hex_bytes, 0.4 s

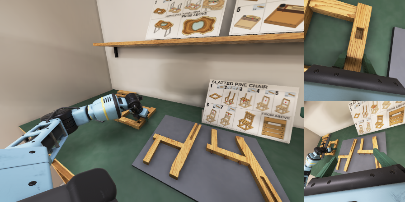R 343 118 146, -9 56 82, 94 33 -12, 110. L -57 421 579, 22 87 45, 89 0 -45, 44. Base. Head 43 26. Camera 436, 0 44 90, 100 0 0

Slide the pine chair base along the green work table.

8008008008008008000007828007B47F0802804B0F800800800800800
